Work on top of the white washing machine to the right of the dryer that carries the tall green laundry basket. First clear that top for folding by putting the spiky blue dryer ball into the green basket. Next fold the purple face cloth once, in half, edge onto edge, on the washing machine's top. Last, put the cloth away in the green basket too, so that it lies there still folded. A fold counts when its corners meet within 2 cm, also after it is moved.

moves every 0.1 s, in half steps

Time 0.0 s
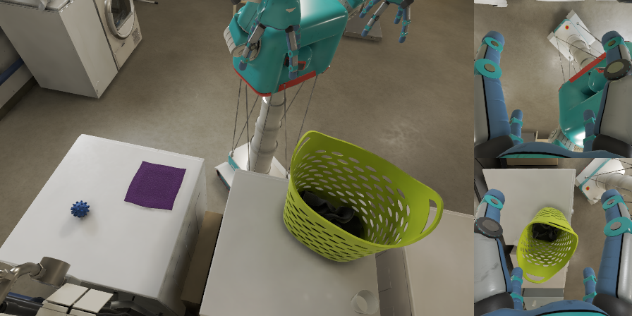C555 R525589378500600501584500555126t500427623i572500623m500572623r428500623e534572440 L614605442500600500417500444126t500573623i573500623m500427623r427500623e634572509

R499498503 L499498503
R498498501
R496500499501500502500
R489504499501500504500
R480508498502502508500
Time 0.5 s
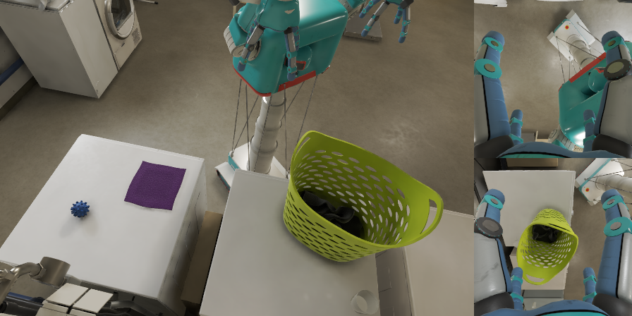C555 R524590378499600501584500555126t500427623i572500623m500572623r428500623e534572440 L614605442500600500417500444126t500573623i573500623m500427623r427500623e634572509

R473512496505502509500
R468516494506502513500e509512482
R460520494508504516500e514516479
R454520496510504518500e513518477
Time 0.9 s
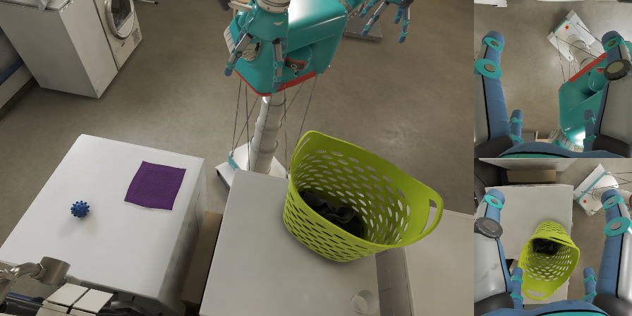C555 R517594377489599506585506553126t500427623i572500623m500572623r428500623e536575436 L614605442500600500417500444126t500573623i573500623m500427623r427500623e634572510

R447522498513502519500e512518473
R439522501514504523500e514522472
R437520506516504524500e515526470
R434516511519504527500e515530468
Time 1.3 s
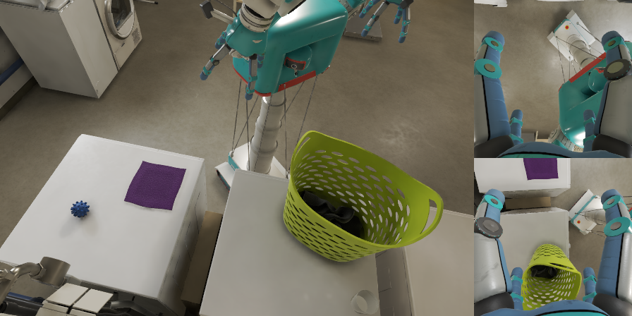C555 R506599377476596516585513552126t500427623i572500623m500572623r428500623e538579430 L614605442500600500417500444126t500573623i573500623m500427623r427500623e634572510

R432512516522504529500e516534465
R430506525526506529500e515536463
R433498533531508530500e515540461
R437490540533508529500e517546461
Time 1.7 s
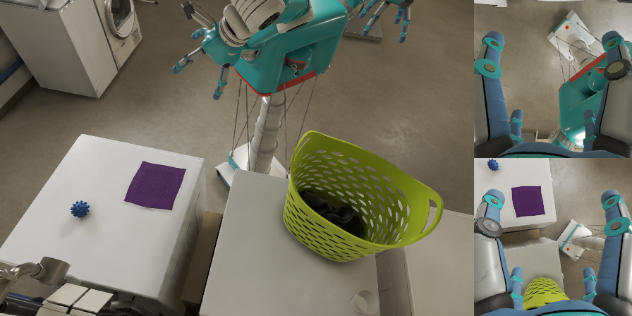C555 R488601383456581537583522552126t500427623i572500623m500572623r428500623e541587422 L614605442500600500417500444126t500573623i573500623m500427623r427500623e634572510

R445482545537508530500e519552460
R456472552539512529500e517556461
R470462556541514529500e514560460
R485452557545518527500e512564460
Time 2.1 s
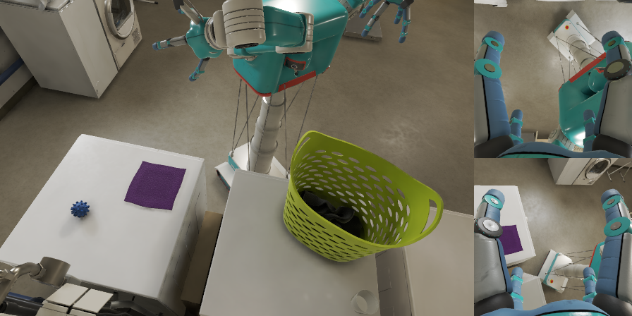C555 R479596393446560559582524552126t500427623i572500623m500572623r428500623e545599413 L614605442500600500417500444126t500573623i573500623m500427623r427500623e634572509

R505446559546522525500e510568461
R524442560545526523500e509574463
R541438556544532526500e501576464
R555432553541540535500e490578463
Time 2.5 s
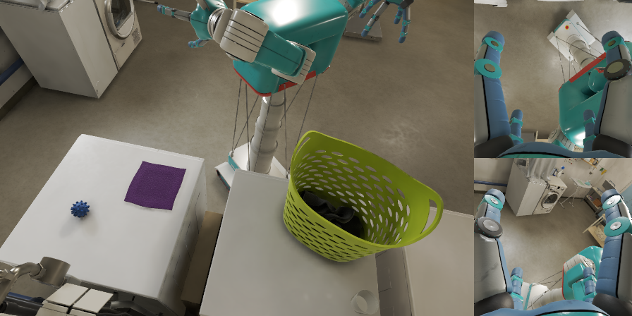C555 R484581408453520586587524542126t500427623i572500623m500572623r428500623e546615405 L614605442500600500417500444126t500573623i573500623m500427623r427500623e634572510

R571428550536548545500e477580463
R591428540533554556500e462578462
R616434525534560565500e450574464
R643452506534564567500e446574469
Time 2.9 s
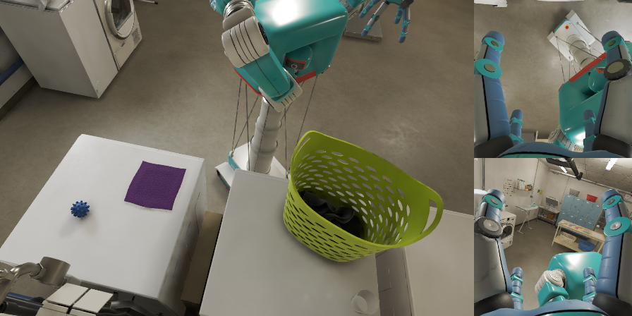C555 R501567416485487598586547520126t500427623i572500623m500572623r428500623e538631397 L614605442500600500417500444126t500573623i573500623m500427623r427500623e634572510

R661476485533566569500e439572474
R665496469529564568500e432556478
R649502460524562568500e419530484
R620496454524560566500e410494488
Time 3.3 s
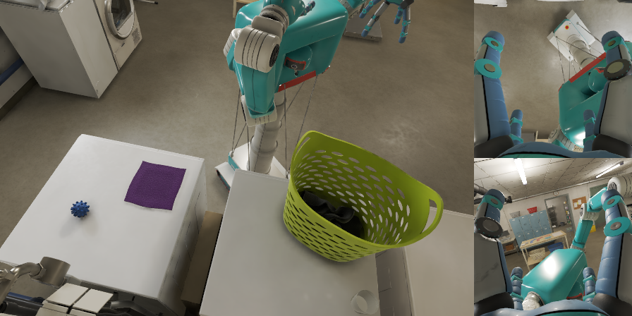C555 R538563410543472586556583499126t500427623i572500623m500572623r428500623e524643393 L614605442500600500417500444126t500573623i573500623m500427623r427500623e634572509

R588486448524558561500e408464494 L499496503
R563486435526560555500e406450501
R542492417528564548500e403450511
R518502400529568543500e403448519
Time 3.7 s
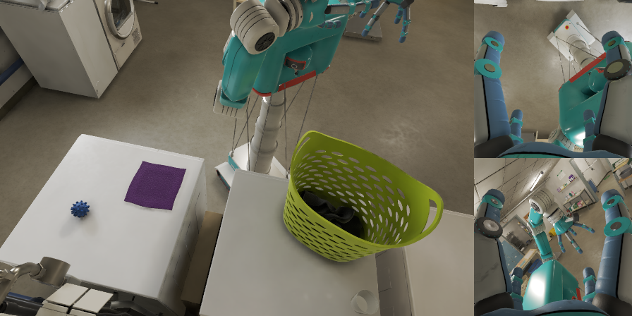C555 R560562392588490546509599503126t500427623i572500623m500572623r428500623e504634394 L614605442500600500417500444126t500573623i573500623m500427623r427500623e634572509

R494510391531568536500e404452527
R473516397530568532500e406456535
R461526418531562530500e409462543
R456534443531554525500e416466544
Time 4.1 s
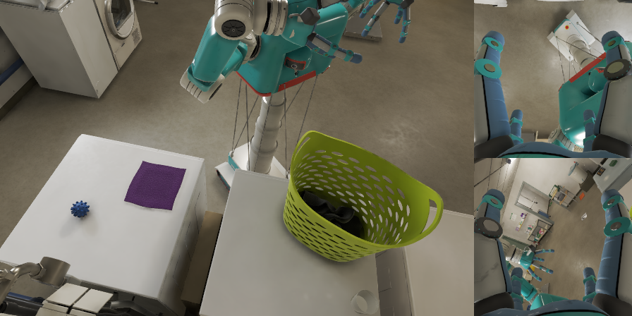C555 R557567371600508502492597524126t500427623i572500623m500572623r428500623e483625401 L614605442500600500417500444126t500573623i573500623m500427623r427500623e634572509

R455542458535546522500e423470548
R450552464538542519500e424472557
R440562465539542515500e427478560
R427568465539544510500e430486563
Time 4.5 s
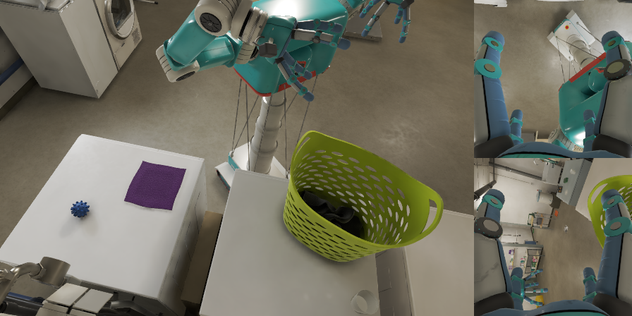C555 R544581359591529470492582556126t500427623i572500623m500572623r428500623e467619413 L614605442500600500417500444126t500573623i573500623m500427623r427500623e634572509

R417574464542546507500e437488565
R407578467543546503500e441492565
R399582474543546496500
R392586479542548495500e449500569
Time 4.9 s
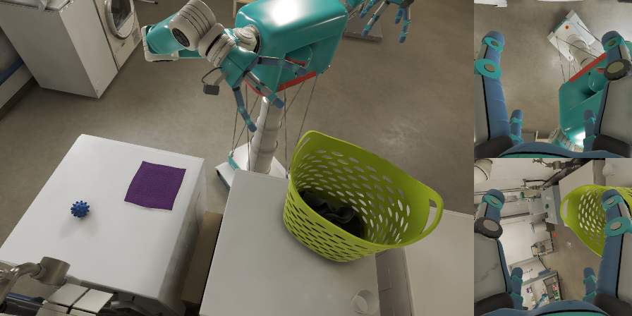C555 R527597352578542454512563577126t500427623i572500623m500572623r428500623e453617428 L614605442500600500417500444126t500573623i573500623m500427623r427500623e634572509

R385592483540548493500e455504569
R377604479536548494500e462506565
R362632463529550505500e472504556
R340656449518550523500e483500539
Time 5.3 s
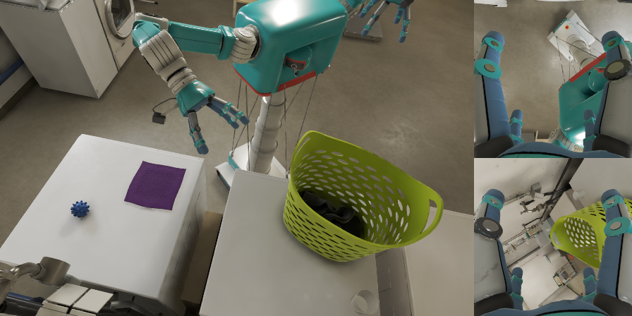C555 R496624345557556440548537580126t500427623i572500623m500572623r428500623e445618442 L614605442500600500417500444126t500573623i573500623m500427623r427500623e634572509

R329660453510542543500
R330644469505530553500
R336622488506520557500
R342604507506516557500
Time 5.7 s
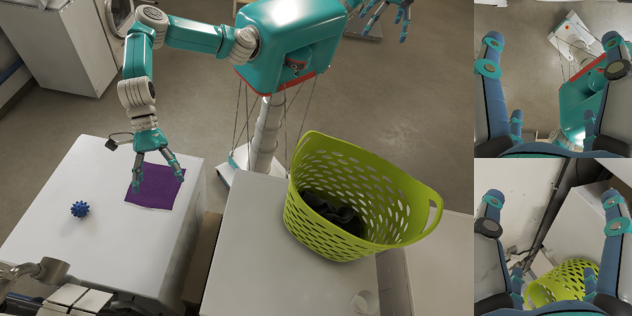C555 R457657338517573434551551570126t500427623i572500623m500572623r428500623e444617446 L614605442500600500417500444126t500573623i573500623m500427623r427500623e634572509

R347590523507510554500
R356574535511506553500
R364560542512504551500
R375546547513502546500
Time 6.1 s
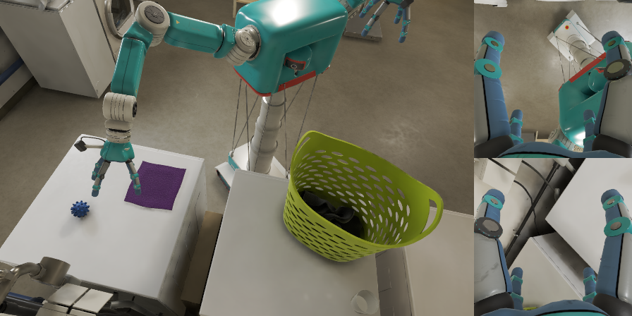C555 R428673344487578439534561571126t500427623i572500623m500572623r428500623e445615447 L614605442500600500417500444126t500573623i573500623m500427623r427500623e634572509

R384534551514500542500
R397524553515498539500
R409516551516496535500
R421510547514496531500
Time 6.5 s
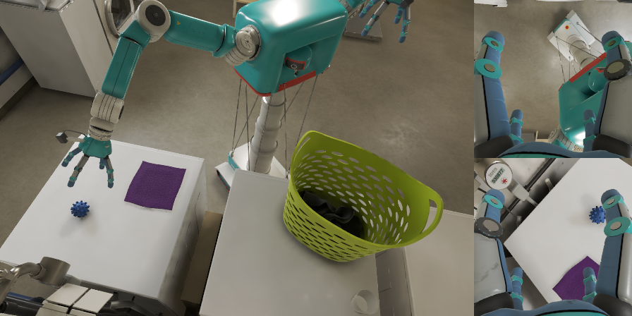C555 R403681356463576447514561578126t500427623i572500623m500572623r428500623e445614448 L614605442500600500417500444126t500573623i573500623m500427623r427500623e634572509

R431504541513496527500
R443502538512496523500
R454500532511498520500
R463498527509498514500
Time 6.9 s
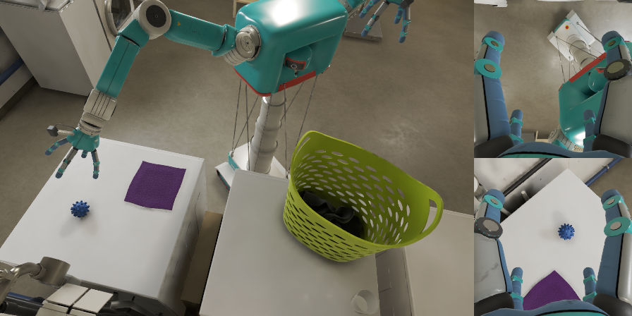C555 R387682366448572454499553585126t500427623i572500623m500572623r428500623e446612448 L614605442500600500417500444126t500573623i573500623m500427623r427500623e634572509

R473496519506498511500
R481496513502498508500
R492498507
R497498503503500501500
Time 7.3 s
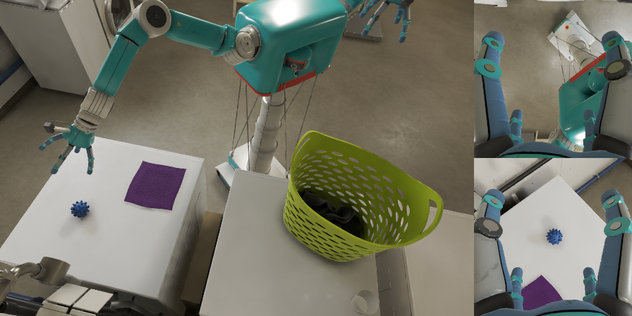C555 R383682369445571455495550586126t500427623i572500623m500572623r428500623e446612448 L614605442500600500417500444126t500573623i573500623m500427623r427500623e634572509

hold
hold
hold
hold
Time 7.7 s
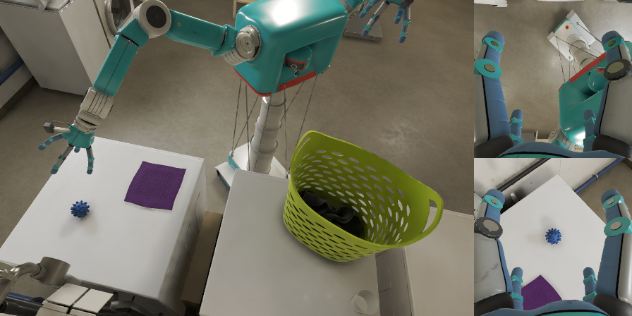C555 R383682369445571456495550587126t500427623i572500623m500572623r428500623e446612448 L614605442500600500417500444126t500573623i573500623m500427623r427500623e634572509

R501496502
hold
hold
hold
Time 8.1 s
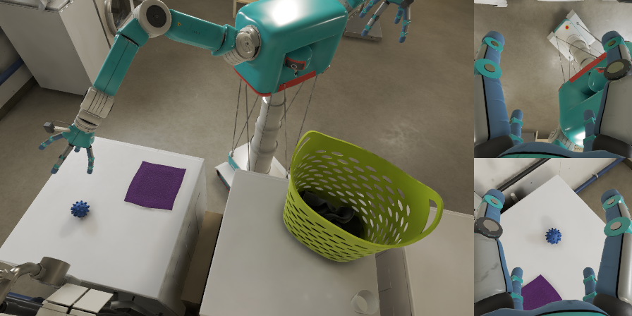C555 R383682369445571456495550587126t500427623i572500623m500572623r428500623e446612448 L614605442500600500417500444126t500573623i573500623m500427623r427500623e634572509

L498500501
R500506500e506502492 L498508501e516514492
R500520500e510512486 L500518500e529534486
R500532500e512524486 L502532499e529548486
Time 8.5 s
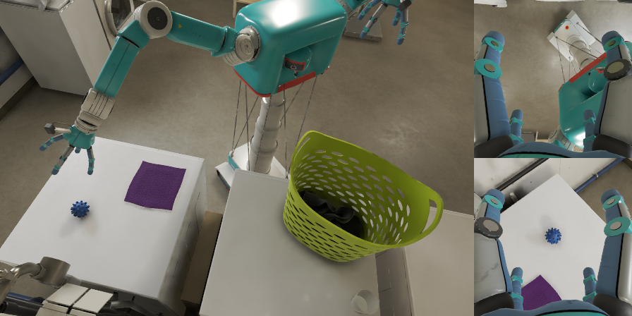C555 R383684369445571456495550587126t500427623i572500623m500572623r428500623e447613446 L614607442500600500417500444126t500573623i573500623m500427623r427500623e637576508

R500542500e512532486 L500542500e527554487
R499550503e511538484 L499550503e530556488
R501550502e508540487 L501546502e525554487
R500538500e506536492 L500538500e513550489
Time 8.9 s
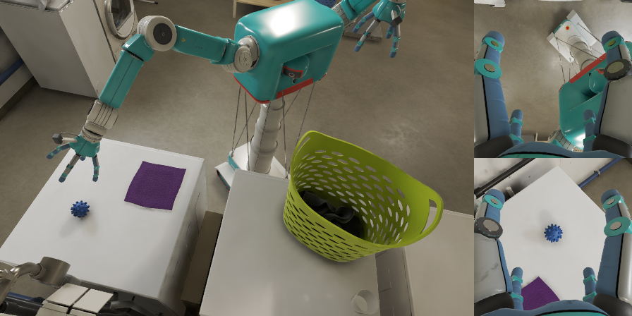C555 R383695369445571456495549587126t500427623i572500623m500572623r428500623e449621443 L614618442500600500417500444126t500573623i573500623m500427623r427500623e643588505

R500534500e506534494 L500534500e510548491
R498536501e506536494 L498536501e512548492
R499534503e504536494 L499534503e510546492
R500534500e506536494 L501536502e510546492
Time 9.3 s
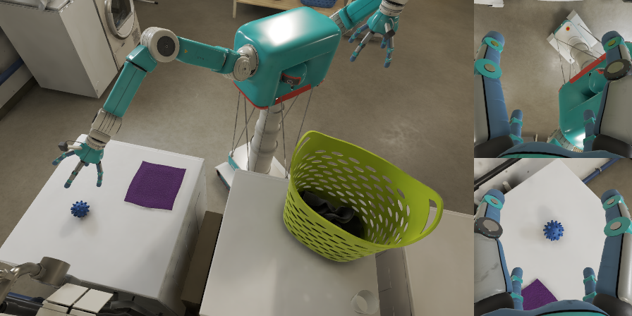C555 R383703369445571456495550587126t500427623i572500623m500572623r428500623e451629442 L614626442500600501417500444126t500573623i573500623m500427623r427500623e645598503

R500536500e506536494 L500536500e510548492
R499538503e506536494 L500536500e510548491
R498538501e506536494 L500538500e511548490
R500536500e506536492 L499538503e511548490
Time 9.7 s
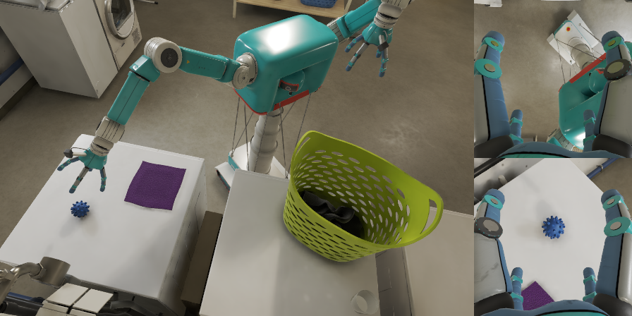C555 R383712369445571456495550587126t500427623i572500623m500572623r428500623e452637440 L614636442499600501417500444126t500573623i573500623m500427623r427500623e648609501

R501536502e508536491 L501536502e510548491
R499536503e508536493 L500534500499500498500e509552489
R498530501e507534496 L498528501e506550487
R498518501e506528500 L499520503e503544489
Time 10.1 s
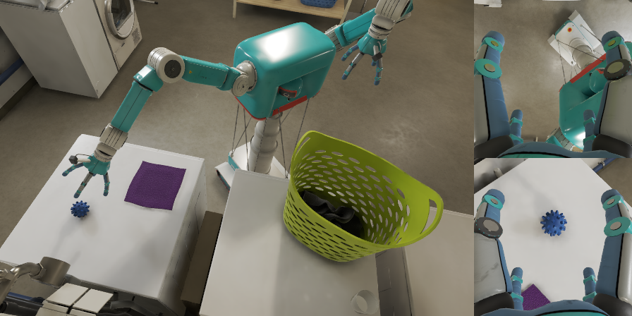C555 R383720369445571456495549587126t500427623i572500623m500572623r428500623e453645439 L614644442500600501417500444126t500573623i573500623m500427623r427500623e649620498

R501506502e506514498 L499508503498500501500e503528491
R501500502 Le504510494
hold
hold
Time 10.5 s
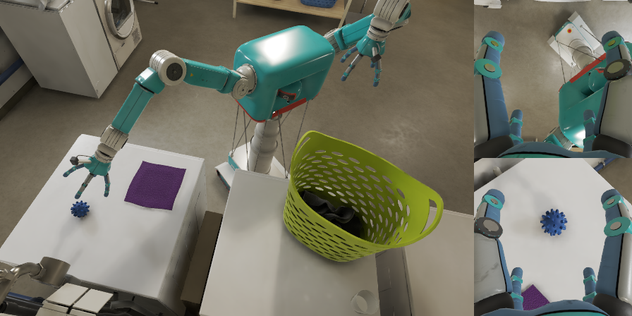C555 R383721369445571456495550587126t500427623i572500623m500572623r428500623e454647438 L614645442500600500417500444126t500573623i573500623m500427623r427500623e650623497

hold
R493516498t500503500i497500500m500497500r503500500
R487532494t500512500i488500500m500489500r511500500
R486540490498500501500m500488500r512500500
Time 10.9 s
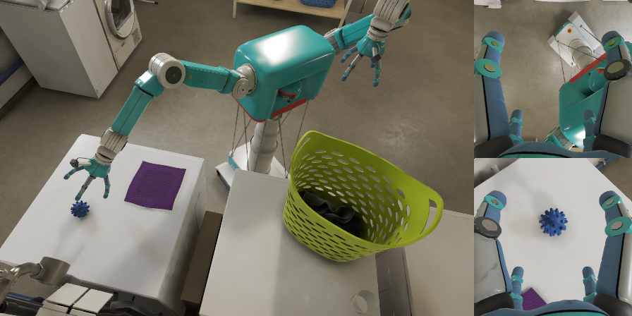C555 R382725368445571456495549587123t500432624i568500624m500568624r432500624e453650437 L614645442500600500417500444126t500573623i573500623m500427623r427500623e650623497

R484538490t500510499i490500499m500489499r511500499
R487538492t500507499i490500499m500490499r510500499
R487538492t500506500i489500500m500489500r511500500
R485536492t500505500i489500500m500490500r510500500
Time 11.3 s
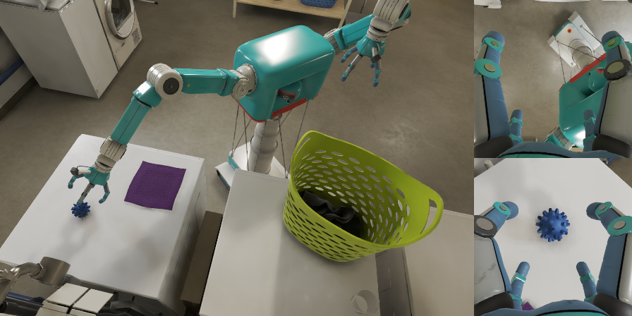C555 R379734366445570456494550586097t500444623i554500623m500554623r446500623e451657433 L614645442500600500417500444126t500573623i573500623m500427623r427500623e650623497

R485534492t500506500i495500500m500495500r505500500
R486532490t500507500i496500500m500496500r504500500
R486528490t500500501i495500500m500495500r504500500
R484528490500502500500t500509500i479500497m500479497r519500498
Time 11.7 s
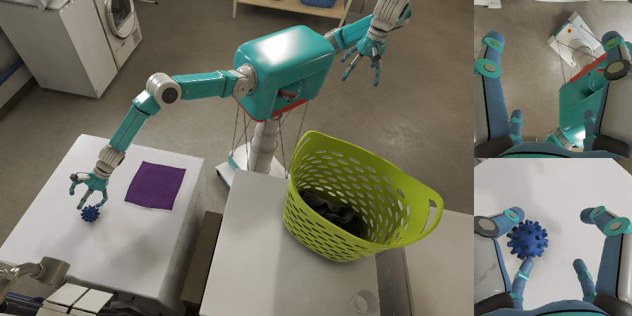C555 R376741364445570455494550586084t500450623i547500623m500547623r454500623e449665430 L614645442500600500417500444126t500573623i573500623m500427623r427500623e650623497

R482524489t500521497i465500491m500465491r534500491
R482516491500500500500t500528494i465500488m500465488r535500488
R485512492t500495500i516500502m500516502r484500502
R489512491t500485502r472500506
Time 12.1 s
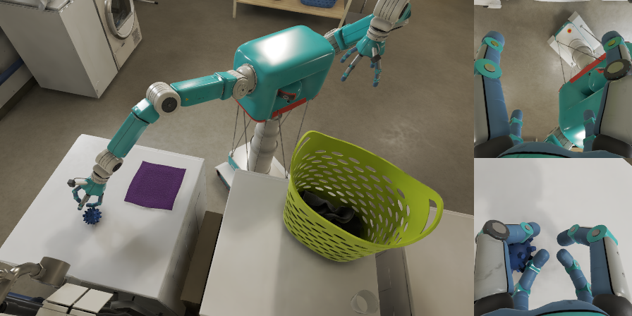C555 R373745362445571456495550586031t500471620i516500615m500516615r484500615e448672428 L614645442500600500417500444126t500573623i573500623m500427623r427500623e650623497

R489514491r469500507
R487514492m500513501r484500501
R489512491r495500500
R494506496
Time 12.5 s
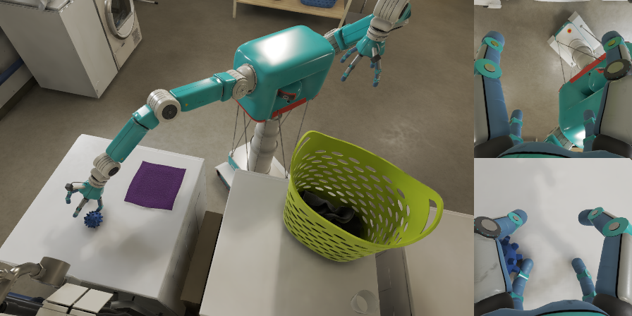C555 R370749360445571456495550586079t500453623i546500623m500546623r452500623e448679426 L614645442500600500417500444126t500573623i573500623m500427623r427500623e650623497

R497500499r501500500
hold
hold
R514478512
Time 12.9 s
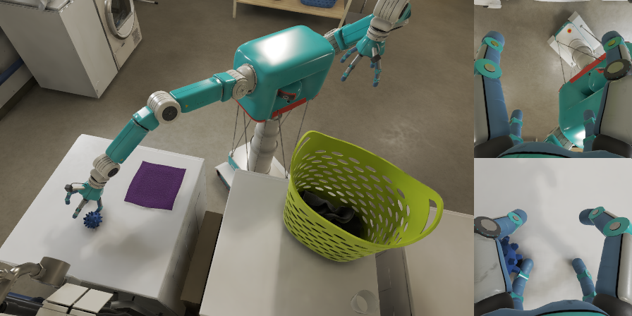C555 R370749359445571456495550586080t500453623i547500623m500546623r453500623e448680426 L614645442500600500417500444126t500573623i573500623m500427623r427500623e650623497

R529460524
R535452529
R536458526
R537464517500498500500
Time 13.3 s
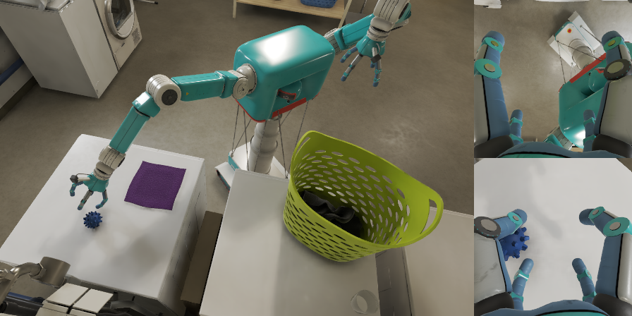C555 R377741365445570455495551586080t500453623i547500623m500546623r453500623e449663431 L614645442500600500417500444126t500573623i573500623m500427623r427500623e650623497

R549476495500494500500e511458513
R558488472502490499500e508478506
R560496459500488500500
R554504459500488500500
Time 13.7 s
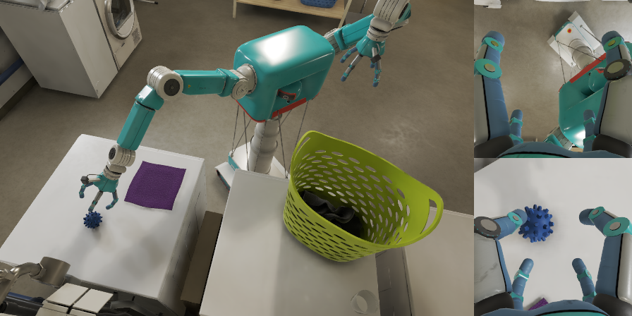C555 R387738361447571453490550586080t500453623i547500623m500546623r453500623e452657432 L614645442500600500417500444126t500573623i573500623m500427623r427500623e650623497

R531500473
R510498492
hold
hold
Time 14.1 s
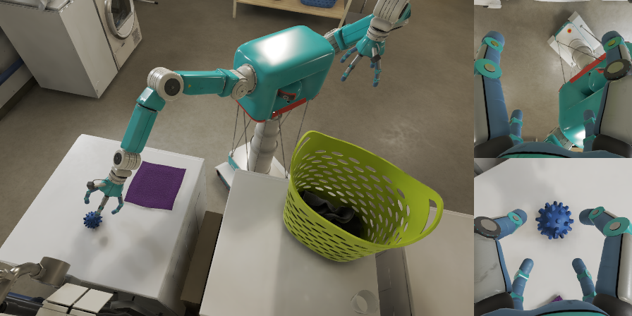C555 R393738356449570450486550585080t500453623i547500623m500546623r453500623e452657431 L614645442500600500417500444126t500573623i573500623m500427623r427500623e650623497

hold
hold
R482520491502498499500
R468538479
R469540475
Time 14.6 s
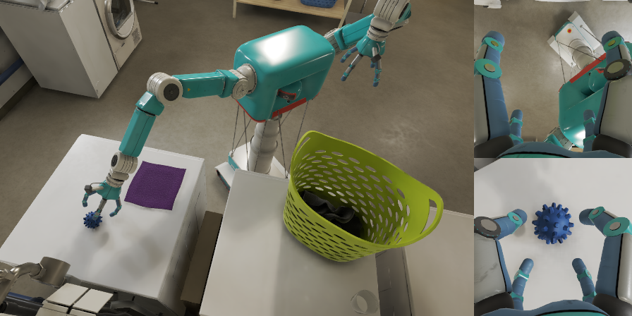C555 R390743354450571451486550586080t500453623i547500623m500546623r453500623e450664429 L614645442500600500417500444126t500573623i573500623m500427623r427500623e650623497

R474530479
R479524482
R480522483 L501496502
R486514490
